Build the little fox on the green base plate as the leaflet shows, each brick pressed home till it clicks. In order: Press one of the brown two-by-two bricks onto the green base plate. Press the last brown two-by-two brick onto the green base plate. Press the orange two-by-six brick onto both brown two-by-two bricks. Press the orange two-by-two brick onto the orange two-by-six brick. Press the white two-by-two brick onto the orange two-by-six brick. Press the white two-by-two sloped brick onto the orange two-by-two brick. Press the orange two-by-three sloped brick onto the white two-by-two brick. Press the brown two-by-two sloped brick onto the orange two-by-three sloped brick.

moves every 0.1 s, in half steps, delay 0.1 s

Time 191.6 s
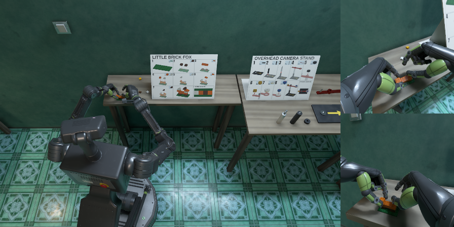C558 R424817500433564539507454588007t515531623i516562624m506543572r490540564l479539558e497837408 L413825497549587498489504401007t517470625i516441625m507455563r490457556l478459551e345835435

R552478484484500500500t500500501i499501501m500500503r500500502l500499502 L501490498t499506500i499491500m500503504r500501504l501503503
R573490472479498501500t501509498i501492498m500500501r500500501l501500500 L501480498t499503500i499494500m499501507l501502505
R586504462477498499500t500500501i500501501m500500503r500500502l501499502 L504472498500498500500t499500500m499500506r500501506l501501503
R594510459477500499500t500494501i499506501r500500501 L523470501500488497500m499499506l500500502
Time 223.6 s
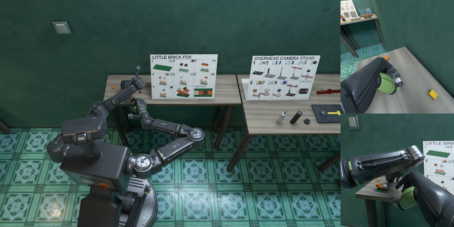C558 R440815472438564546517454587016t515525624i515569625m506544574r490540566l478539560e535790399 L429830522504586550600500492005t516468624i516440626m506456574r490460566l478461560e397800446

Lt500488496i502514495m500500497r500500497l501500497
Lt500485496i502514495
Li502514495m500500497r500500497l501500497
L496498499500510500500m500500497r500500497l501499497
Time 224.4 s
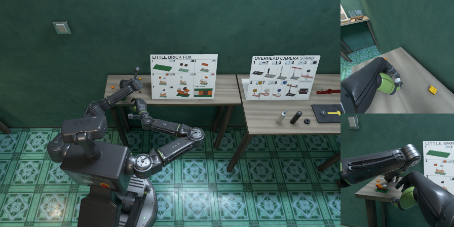C558 R440815472438564546517454587016t515525624i515569625m506544574r490540566l478539560e535790399 L429829522511586549597501477004t514468624i516442625m506456568r490460560l479460554e387803449

L496492499500540500500t502493498i501506498m500500497r500499498l500499498e436506514
L494494498500538500500t502494498
L496496499500538500500r499498500l500499500
L496492499500538500500r499498500
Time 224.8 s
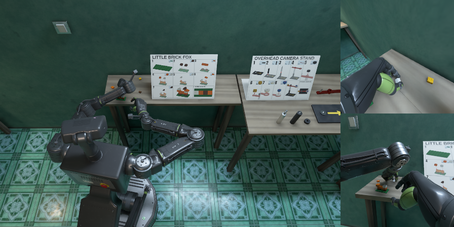C558 R440815472438564546517454587016t515525624i515569625m506544574r490540566l478539560e535790399 L429828521524586544587501450004t515468624i516442625m507456565r491460558l479460552e374804453

L494490501500538500500
R494496511 L493484496500538500500
R485496527 L489478494500538500500
R475494549 L483474486501538498500
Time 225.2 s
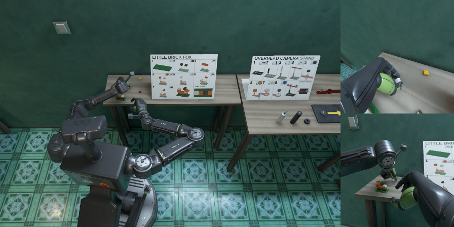C558 R440815473438564546517454587016t515525624i515569625m506544574r490540566l478539560e535790399 L429826521535587536569502428005t515468624i516442625m507456565r490458558l479459552e363806453

R467492568 L475472474501538498500
R463492579 L465474461502538501500
R464492574503500500500e455492551 L456478450502538501500
R468494564 L453480448500538500500t502492498m500500501
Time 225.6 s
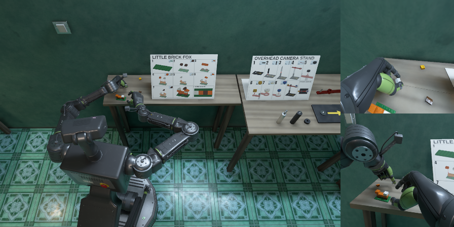C558 R434814487438564546517454587016t515525624i515569625m506544574r490540566l478539560e527790409 L424821516543586525546503411005t515468624i516442625m507456565r490458558l479459552e349806452

R471498551 L454480446500538500500t502491498i501508498m500499500
R476504535 L458486450500538500500t502489498i501509497m500499499r500499499l500499499
R482506519 L465488458500538500500t502488497i502511496
R489506507 L473494467500538500500m500500498
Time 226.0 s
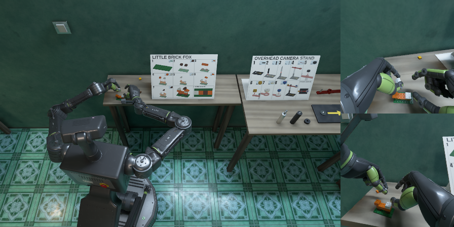C558 R427814498438563546517453587016t515525624i515569625m506544574r490540566l478539560e519790417 L415817504549586513520503402005t516468624i516441626m507455565r490458557l478459552e331807446

L481502476500538500500t501493498i501507498r500500499
R501498498 L489506488500538500500t501494498i501506498m500501500
L495506496501538498500m500500501r500500501l501501501
L498504499501528498500m500500502
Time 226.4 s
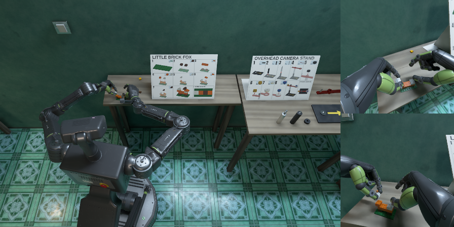C558 R426815499438563547517453587016t515525624i515569625m506544574r490540566l478539560e518791418 L410818499550587499492504400005t516468624i516442626m507455563r490457556l478458551e321807441

hold
hold
hold
hold
hold
